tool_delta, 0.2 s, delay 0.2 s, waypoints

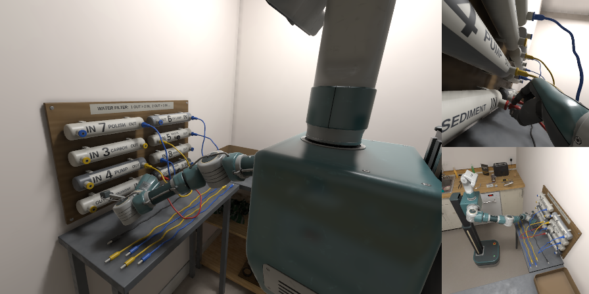R -296 410 799, -13 54 83, 29 -78 55, 0, tips 12 38 124, 16 59 126, 6 45 63, -10 43 56, -22 42 51. Base. Camera 505, 1 27 96, 100 -5 0

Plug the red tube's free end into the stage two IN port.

R498499500501501499501t501499500i500500500m500500500r500500500l500500500 B500500500
